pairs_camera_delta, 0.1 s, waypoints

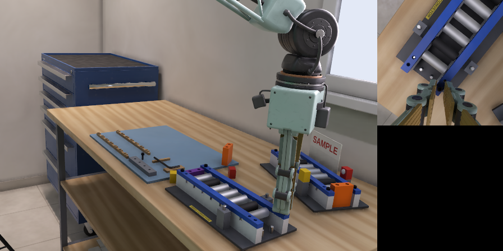R 197 155 777, -6 96 27, 45 -22 87, 15. Base. Camera 429, 6 -96 -27

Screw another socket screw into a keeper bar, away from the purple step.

position x=+0 y=-1 z=-1 rotation rx=+2.3 ry=-37.3 rz=-10.7 | base forward=+0 left=+0 turn_left=+0.0
